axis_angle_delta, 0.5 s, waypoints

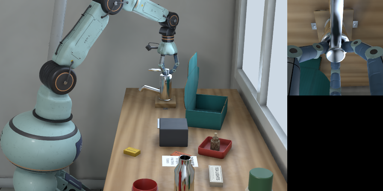R 435 295 165, -2 2 -100, 60 80 0, 22, tips 0 -20 144, 17 11 145, -14 9 144. Base. Camera 225 -1808 749, 5 95 -32, 100 -5 0

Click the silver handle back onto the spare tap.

position: 0.0 0.0 -0.4; rotation: -0.64 0.77 0.05 0.5; gripper: 3.3; thumb: 0.0 3.5 -2.5; index: -4.3 -2.6 -4.3; middle: 3.9 -2.3 -4.0
base: 0.0 0.1 0.0
